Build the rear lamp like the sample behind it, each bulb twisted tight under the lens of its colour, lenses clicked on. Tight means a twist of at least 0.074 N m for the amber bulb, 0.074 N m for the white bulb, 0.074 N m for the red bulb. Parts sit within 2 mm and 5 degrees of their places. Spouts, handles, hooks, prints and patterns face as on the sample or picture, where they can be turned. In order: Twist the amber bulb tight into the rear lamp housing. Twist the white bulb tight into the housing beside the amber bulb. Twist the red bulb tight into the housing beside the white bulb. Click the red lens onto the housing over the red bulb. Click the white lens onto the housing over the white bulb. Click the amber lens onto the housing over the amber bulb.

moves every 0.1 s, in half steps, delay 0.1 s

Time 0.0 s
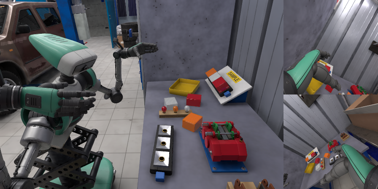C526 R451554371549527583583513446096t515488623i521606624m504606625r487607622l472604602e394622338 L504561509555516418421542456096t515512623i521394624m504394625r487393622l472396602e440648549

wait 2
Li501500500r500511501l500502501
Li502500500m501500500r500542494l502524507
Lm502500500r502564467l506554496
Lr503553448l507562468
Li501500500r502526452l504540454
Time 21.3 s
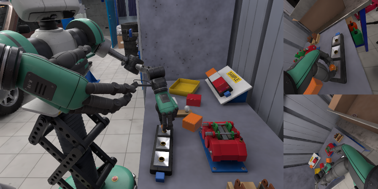C526 R484527332546514588567560456096t515488623i521606624m504606625r487607622l472604602e384562322 L517613405501600500469500595017t515470624i523438625m506438625r490457556l478459551e484579507

L503520506501572501500
L501520507501558501500
L501520507501548501500
L501518507503538500500t498478492i499512496
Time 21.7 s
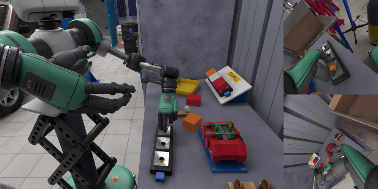C526 R484527332546514588567560456096t515488623i521606624m504606625r487607622l472604602e384562322 L517614405500600499522501598017t516470624i523437625m506438625r490457556l478459551e488575502

L501518507504528502500
L498518507504516502500
L498518507t493479492
hold
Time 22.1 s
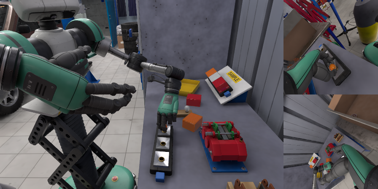C526 R484527332545514588567560456096t515488623i521606624m504606625r487607622l472604602e384562322 L517614405500600499541501591016t520469623i523437625m506440624r490457556l478459551e489573498

hold
L498510507503490500500t495489497i499507498m500505498
L498504507503480500500t501500500i500501500m500501500
L498502507501486501500t500501500i500499500m500499500
L500498506t501501500i500499500m500499500
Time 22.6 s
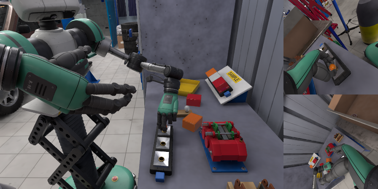C526 R484527332545514588567560456096t515488623i521606624m504606625r487607622l472604602e384562322 L517613405500600500534500594017t519469624i524436625m505438624r490457556l478459551e489574499

L500482503t500502500i500498500m500498500
L501462504501498499500t500502500i500498500m500498500
L512438513499490499500t498507500i500493500m500492500r500500503l500500502
L527430530500482500500t497506500i500495500m501492500r500501504l500501503
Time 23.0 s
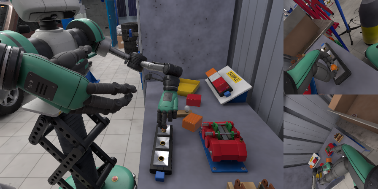C526 R484527332545514588567560456096t515488623i521606624m504606625r487607622l472604602e384562322 L517610406500600500532500595022t520472624i524433625m505436625r490457556l478459551e489573500

L546450550500468500500t496505500r500502507l501502506
L562480568500456500500l500501504
L568498578500452500500t498501501r500500504l500500502
L570500580500452500500r500500502l500500502
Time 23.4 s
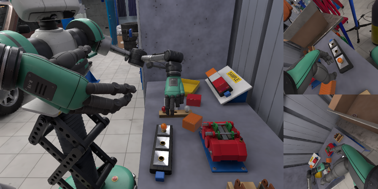C526 R484527332545514588567560456096t515488623i521606624m504606625r487607622l472604602e384562322 L526600416500600500510500599034t516478624i524428625m506428625r490459562l478460556e490569509

L571500578500450500500r500500502
L570502577500450500500
L562504568500456500500r500500502l500500502
L550508558500464500500
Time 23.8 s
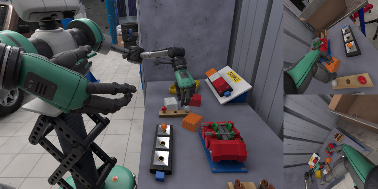C526 R484527332545514588567560456096t515488623i521606624m504606625r487607622l472604602e384562322 L540600431500600500478500598035t515478625i524428625m506428625r490459564l478460558e486568521

L531522537501476499500l501500501
L516532518
L504524504500498500500l501501500
hold
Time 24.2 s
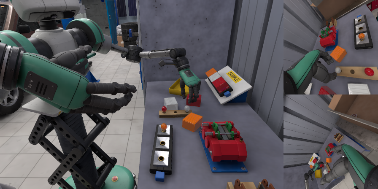C526 R484527332545514588567560456096t515488623i521606624m504606625r487607622l472604602e384562322 L549604442500600500456500590035t515478625i524428625m506428625r490459566l479460559e484568525

hold
hold
L500510500
L500520500501498499500
L499532501
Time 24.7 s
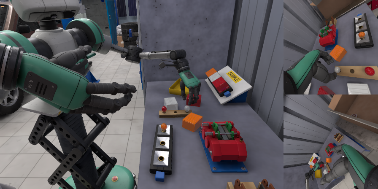C526 R484527332545514588567560456096t515488623i521606624m504606625r487607622l472604602e384562322 L549606442500600500456500590035t515478625i524428625m506428625r490459566l479461559e484569525

L497536500t500496500i500503500m500502501
L499534499t500494500i500505500m500504501
L500524500i500505500
L500514500t500494500i500505500m500506500
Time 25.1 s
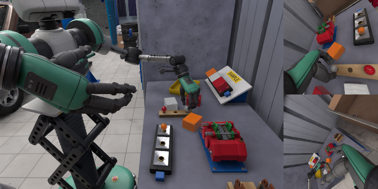C526 R484527332545514588567560456096t515488623i521606624m504606625r487607622l472604602e384562322 L549613442500600500455500589030t515475625i524431625m506430626r490459566l479461559e483571524

Lt499495500i500505500m500506500
Lt499495500i500505500m500506500
Lt500499500i500501500m500501500
Lt501489497i499504499m500504498r500500499
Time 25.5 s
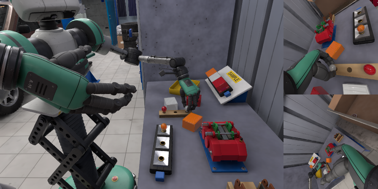C526 R484527332545514588567560456096t515488623i521606624m504606625r487607622l472604602e384562322 L549615442500600500455500589021t515471625i524436626m506435626r490459566l479461559e482572524

Lt502479492i498508497m499509495r500500497l500500498
Lt503473489i498512496m499513494l501500497
Lt503475490r500500497
L499496501i498513496m500513495r500500497l501499497
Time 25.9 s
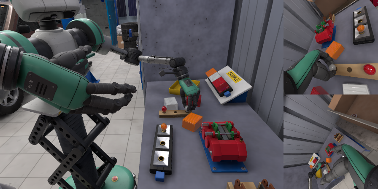C526 R484527332545514588567560456096t515488623i521606624m504606625r487607622l472604602e384562322 L549615442500600500455500589018t515469624i523436625m506436625r490459564l479461558e482572524

L501484501t501483495i499510497m500510496r500500497
L500466500r500500497l500500498
L500442497r500500497l500500498e511476506
L493428490500494500500i498509497l500500498
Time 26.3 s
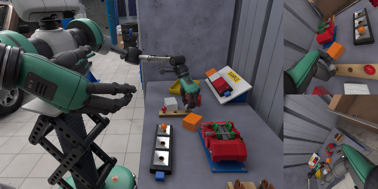C526 R484527332545514588567560456096t515488623i521606624m504606625r487607622l472604602e384562322 L549611442500600500455500589018t515469624i524436625m506436625r490459561l479460555e483571525

L476442462500480500500r500499497l500499498
L457468431500468500500
L446486414500460500500t502480493l500499499
L442494409499456499500t502478492i498510497m500511496r499499499l500499499
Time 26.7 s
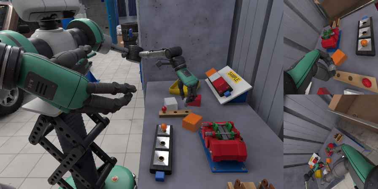C526 R484527332545514588567560456096t515488623i521606624m504606625r487607622l472604602e384562322 L544600434500600501444500583018t515469624i524437625m506436625r490459558l479460552e485568523

L442498409499456499500t503475491i498512496m500512495
L443498411499456499500m500513495l500499499
L443496411499456499500r500499499
L441498411500456500500
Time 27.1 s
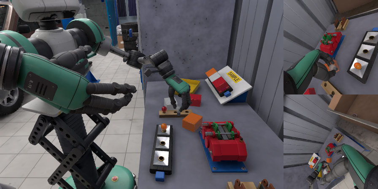C526 R484527332545514588567560456096t515488623i521606624m504606625r487607622l472604602e384562322 L532600415500600500421500561017t515469624i524437625m506436625r490458557l478459551e487573508

L442498409500454500500e499508392
L445500412499456499500e494502389
L450506421499460499500e484502399
L456516434500466500500e477504413
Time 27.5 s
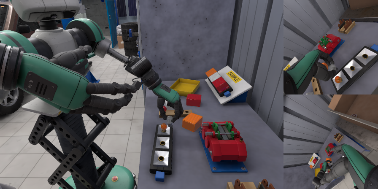C526 R484527332545514588567560456096t515488623i521606624m504606625r487607622l472604602e384562322 L520600396500600500405500532017t515469624i524437625m507436625r490457556l478458551e487576485

L472528460500480500500e480506448
L488536484500492500500
L497526497t502477492i498511496m499512495
Lt502482494i498509497m499509496
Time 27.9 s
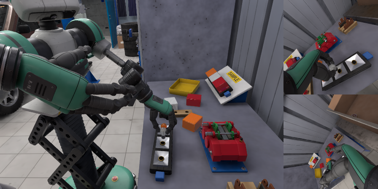C526 R484527332545514588567560456096t515488623i521606624m504606625r487607622l472604602e384562322 L514605386500600501401500515017t515469624i524437625m507436625r490457556l478458551e483577473

hold
hold
L499510501
L496520504
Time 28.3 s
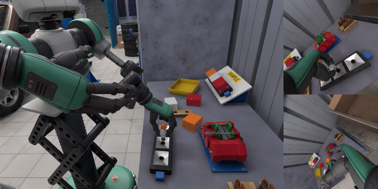C526 R484527332545514588567560456096t515488623i521606624m504606625r487607622l472604602e384562322 L514607386500600500401500515018t515469624i523437625m506436625r490457556l478458551e483578473

L496524504
L499522501497500500500
L500520500
L499518501
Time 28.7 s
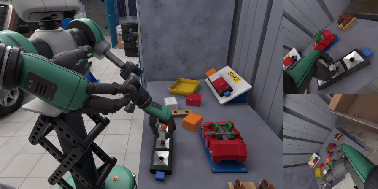C526 R484527332545514588567560456096t515488623i521606624m504606625r487607622l472604602e384562322 L513611387500600500401500515018t515469624i523437625m506436625r490457556l478458551e482580475

L497510500
hold
Lt502480493i499510497m500510496
Lt502477492i499512497m500512496
L500502500501504501500t502475491i498513496m500513495
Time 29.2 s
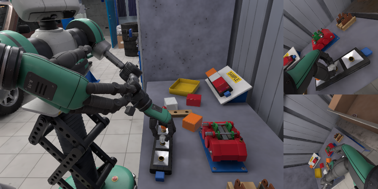C526 R484527332545514588567560456096t515488623i521606624m504606625r487607622l472604602e384562322 L513613387500600499401500515018t515469624i523437625m506436625r490457556l478458551e481581475

L500502500501524501500
L499504501500548500500
L497506503500574500500e524490562
L498508504501594501500
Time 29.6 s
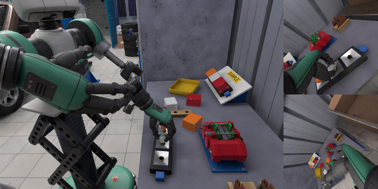C526 R484527332545514588567560456096t515488623i521606624m504606625r487607622l472604602e384562322 L513613387500600500405500532017t515469624i524437625m506436625r490457556l478458551e482580479

L498510504501606501500
L498512504501608501500
L500514506501606501500
L501516504501600501500
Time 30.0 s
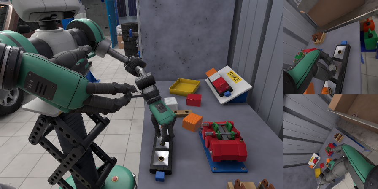C526 R484527332545514588567560456096t515488623i521606624m504606625r487607622l472604602e384562322 L513613387500600500451500587017t515469624i524437625m506436625r490457556l478458551e488575491

L503518506501586501500
L503518506501572501500
L501518504501558501500
L501518504503548500500
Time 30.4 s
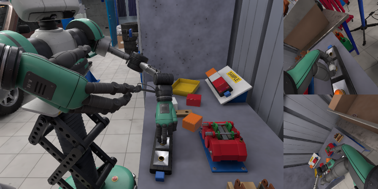C526 R484527332546514588567560456096t515488623i521606624m504606625r487607622l472604602e384562322 L513613387501600499512501599017t515469624i523437625m506436625r490457556l478458551e491570489

L501518504504538502500
L500518506504528502500
L500518506501516501500
Lt498475490m500510496
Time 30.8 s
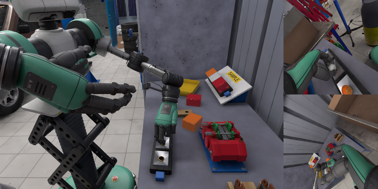C526 R484527332545514588567560456096t515488623i521606624m504606625r487607622l472604602e384562322 L514613387500600499539501592016t519469624i523436625m506438625r490457556l478458551e491569484

L498518507503502500500
Lt496475490
L497516506503500500500t497482494i499511497m500508497
L497510506503490500500t499494498i500504499m500503499
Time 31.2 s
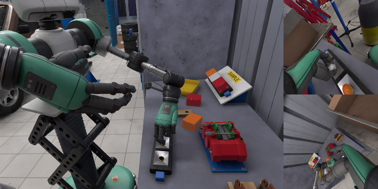C526 R484527332545514588567560456096t515488623i521606624m504606625r487607622l472604602e384562322 L514613387501600498541501591016t519468624i523436625m506437625r490457556l478458551e491568483

L497504506501480501500t500501500i500499500m500499500
L497502506501484501500t500501500
L498498504t501502500i499498500m500499500
L500482503t501502500i500498500m500499500
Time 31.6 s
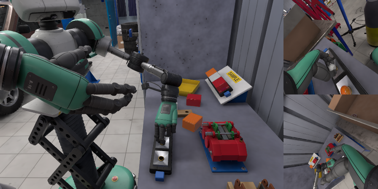C526 R484527332545514588567560456096t515488623i521606624m504606625r487607622l472604602e384562322 L514613387500600499532501595020t519470624i524434626m506435625r490457556l478458551e491569486

L500464503t500506500i500495500m500495500r500501501l500501501
L502440514500494500500t498507500i500493499m500493499r500503503
L504430534500486500500t497506500i500496500m500494500r500502506l501502505
L510448564500474500500t497504500r500501504l501501504
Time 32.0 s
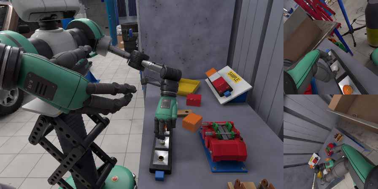C526 R484527332545514588567560456096t515488623i521606624m504606625r487607622l472604602e384562322 L514606389500600499531500595030t519475624i523430625m506431625r490459557l478459551e493567488

L513478588501466501500r500500503l501502504e498494599
L514496598500460503500t498501500r500500502l501502503
L514500601499460501500r500500502
L514500601500460500500r500500502l500500502
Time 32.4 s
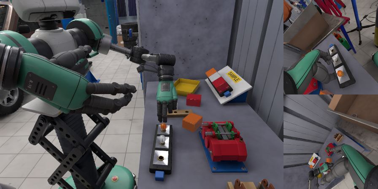C526 R484527332545514588567560456096t515488623i521606624m504606625r487607622l472604602e384562322 L516599405500600499507501600036t516479624i523428626m506428625r490460562l479461556e492565507

L514500598501460501500r500500502
L514502598501460501500r500500502
L514502598501462501500r500500502l500499501
L514504590500464500500
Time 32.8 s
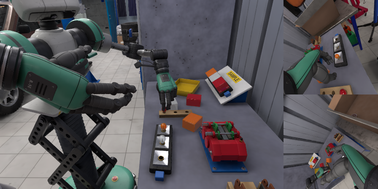C526 R484527332545514588567560456096t515488623i521606624m504606625r487607622l472604602e384562322 L519600427500600499477501597036t515479624i523428626m506428625r490460565l479462558e485563528

L512508576500470500500l500500501
L506520548501480501500
L502530523
L501524507500498500500
